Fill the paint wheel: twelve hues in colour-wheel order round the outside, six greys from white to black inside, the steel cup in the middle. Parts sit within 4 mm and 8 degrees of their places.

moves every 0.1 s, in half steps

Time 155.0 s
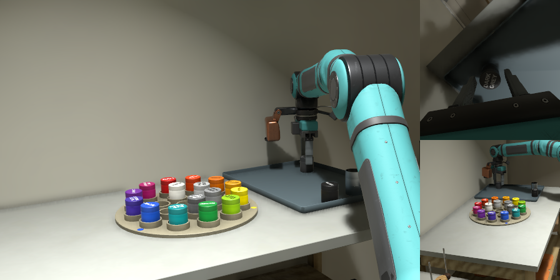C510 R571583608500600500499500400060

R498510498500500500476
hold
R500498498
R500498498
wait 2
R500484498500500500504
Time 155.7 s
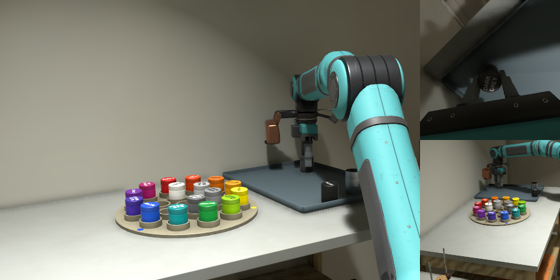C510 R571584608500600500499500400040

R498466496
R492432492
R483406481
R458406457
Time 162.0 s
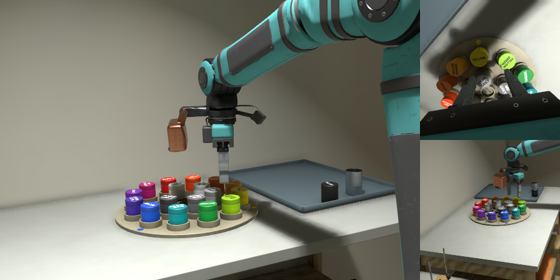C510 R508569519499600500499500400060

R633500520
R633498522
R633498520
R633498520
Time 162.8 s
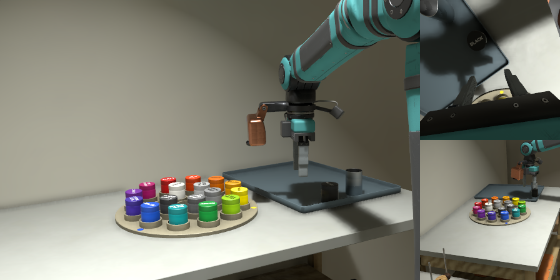C510 R554570526499600500499500400060

R613504517
R587504513
R562504510
R532502504
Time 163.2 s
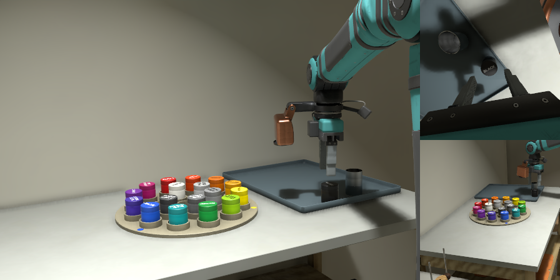C510 R568571529499600500499500400060

R514500501
R502498498500500498500
hold
hold
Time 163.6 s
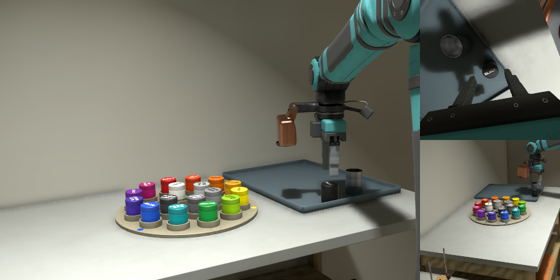C510 R569571529500600500499500400060

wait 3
R498496498
hold
hold
R498516496
R498536496
R498554496
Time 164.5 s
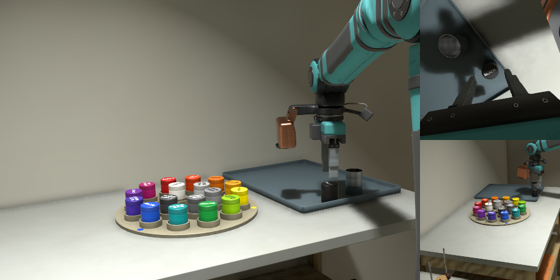C510 R569573529500600500499500400060

R498560498
R498550498
R498536498
R500520498
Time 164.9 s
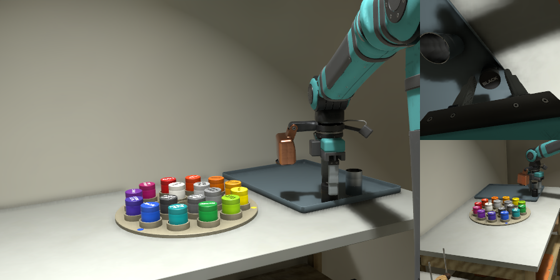C510 R569583529500600500499500400060

R500510498500500500476
hold
hold
R498500498
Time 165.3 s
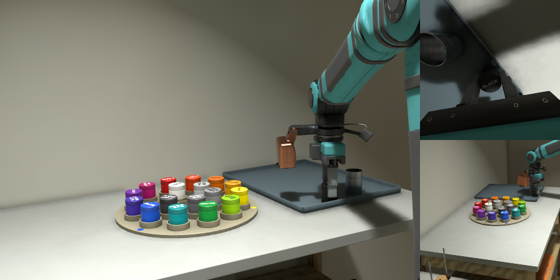C510 R569584529500600500499500400040

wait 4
R500486498500500500504
R498470498
R496440498
R486416497
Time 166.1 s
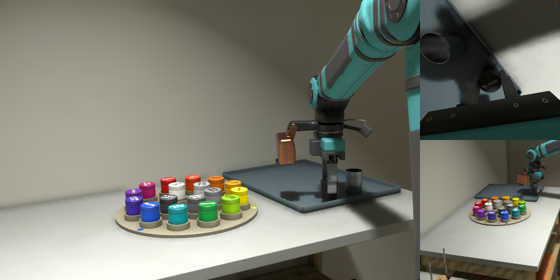C510 R569580529500600500499500400040

R456410497
R420420495
R390448495
R376472495
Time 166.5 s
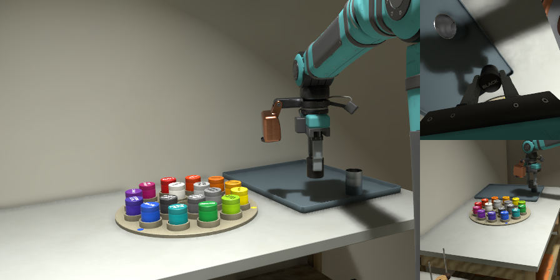C510 R558567528500600500499500400040

R370488496
R368494496
R368498496
R368498496
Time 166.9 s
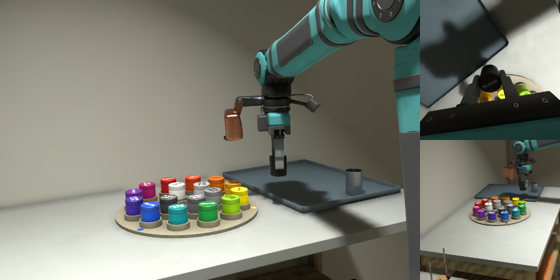C510 R535566528501600500499500400040

R368498496
R368498496
R368500496
R368498496
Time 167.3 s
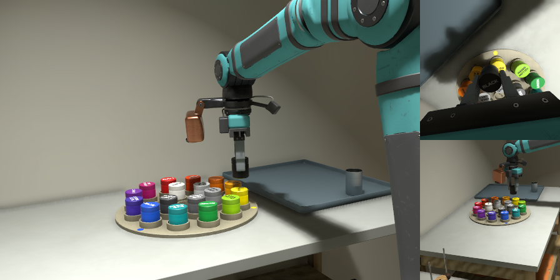C510 R513566528501600500499500400040

R368500496
R370498496
R370500496
R372502496
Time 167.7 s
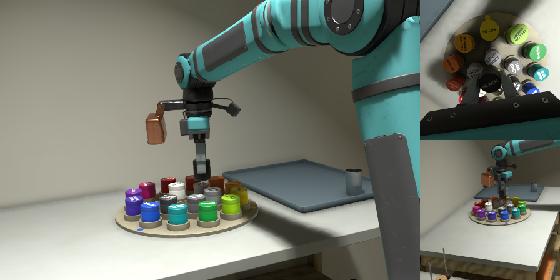C510 R490566527501600500499500400040

R378508497
R390512497
R414512497
R442508497
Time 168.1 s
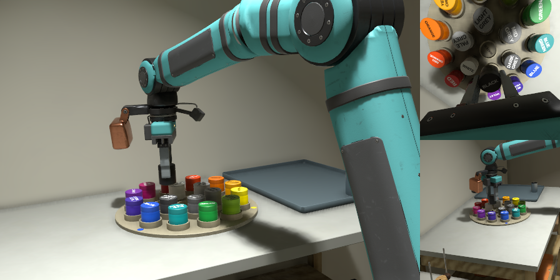C510 R470568527501600500499500400040

R472502498
hold
hold
R502498498
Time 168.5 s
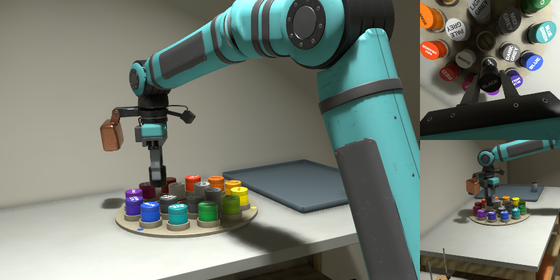C510 R466569527500600500499500400040

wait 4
R504496500
hold
hold
hold
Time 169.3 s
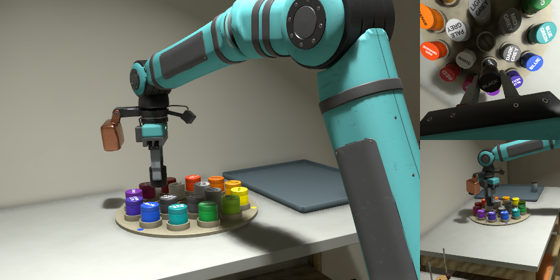C510 R467569527500600500499500400040

R502498498
hold
R502508498
R502524500
R502542500
R502556500
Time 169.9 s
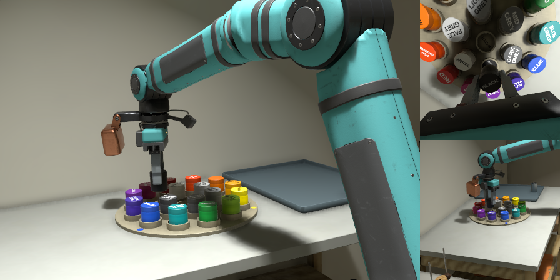C510 R467572527500600500499500400040

R502556500
R502550498
R500534498
R500522498
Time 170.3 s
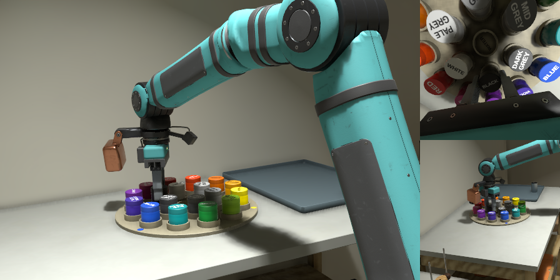C510 R467582527500600500499500400040

R500510498
R502504500
hold
hold
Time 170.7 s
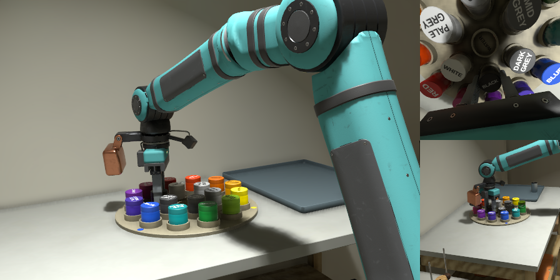C510 R466583527500600500499500400040

R502498500502500500512
R502494500
R502484498
R504466498500500500500
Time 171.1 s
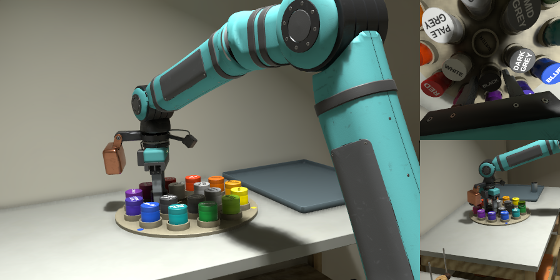C510 R467582527500600500499500400052

R514440499
R530418502
R566422508
R599440512500500500508
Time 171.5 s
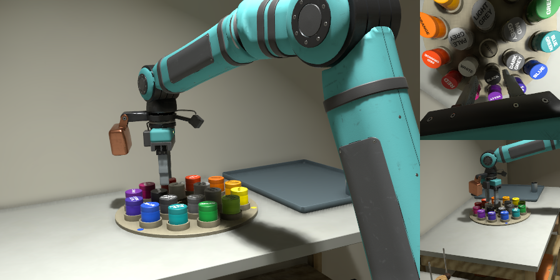C510 R473570528500600500499500400055

R625466515
R633484516
R635492516
R637498516
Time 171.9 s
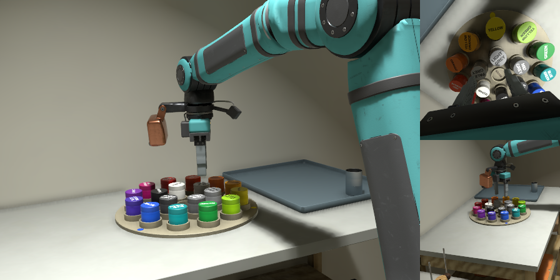C510 R496567531500600500499500400060

R637498516
R637498516
R637498516
R637498516
